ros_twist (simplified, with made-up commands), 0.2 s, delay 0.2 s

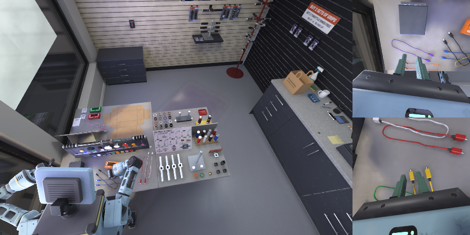R 401 -235 46, 21 -57 -79, -93 -37 1, 27. L 411 317 246, 8 -2 -100, -19 -98 0, 26. Base. Camera -70 -601 1642, 56 -11 -82, -15 -99 3

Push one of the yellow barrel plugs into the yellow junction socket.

right_twist: {linear: {x: 0.004, y: -0.015, z: -0.037}, angular: {x: 0.00, y: 0.00, z: 0.00}}
right_gripper: {position: 0.027}
left_twist: {linear: {x: 0.000, y: 0.000, z: 0.000}, angular: {x: 0.00, y: 0.00, z: 0.00}}
left_gripper: {position: 0.026}
cmd_vel: {linear: {x: 0.000, y: 0.000}, angular: {z: 0.00}}
